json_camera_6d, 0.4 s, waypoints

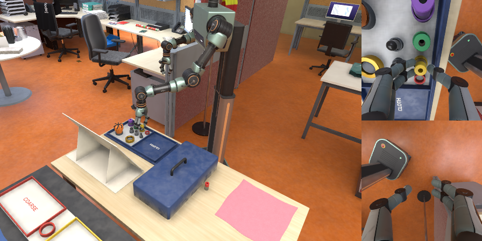R -123 -402 2128, -4 84 55, -78 -37 50, 40, tips 0 -29 146, 12 28 147, -12 28 147. L -247 36 1611, -4 84 55, 60 -41 68, 22, tips 0 20 145, 12 -20 146, -12 -18 146. Base. Camera 966, 4 -84 -55
{"right": {"position": [-0.123, -0.402, 2.128], "rotation": [-0.621, 0.409, -0.668, -0.783, -0.366, 0.504], "gripper": 0.040, "thumb": [0.000, -0.029, 0.146], "index": [0.012, 0.028, 0.147], "middle": [-0.012, 0.028, 0.147]}, "left": {"position": [-0.247, 0.036, 1.611], "rotation": [-0.796, -0.358, 0.488, 0.604, -0.415, 0.681], "gripper": 0.022, "thumb": [0.000, 0.020, 0.145], "index": [0.012, -0.020, 0.146], "middle": [-0.012, -0.018, 0.146]}, "base": [0.000, 0.000, 0.000]}

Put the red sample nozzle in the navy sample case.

{"right": {"position": [-0.122, -0.402, 2.128], "rotation": [-0.632, 0.401, -0.663, -0.774, -0.374, 0.511], "gripper": 0.040, "thumb": [0.000, -0.029, 0.145], "index": [0.012, 0.028, 0.146], "middle": [-0.012, 0.028, 0.147]}, "left": {"position": [-0.247, 0.035, 1.610], "rotation": [-0.805, -0.353, 0.477, 0.592, -0.424, 0.686], "gripper": 0.034, "thumb": [0.000, 0.026, 0.146], "index": [0.012, -0.025, 0.146], "middle": [-0.012, -0.025, 0.146]}, "base": [0.000, 0.000, -0.001]}
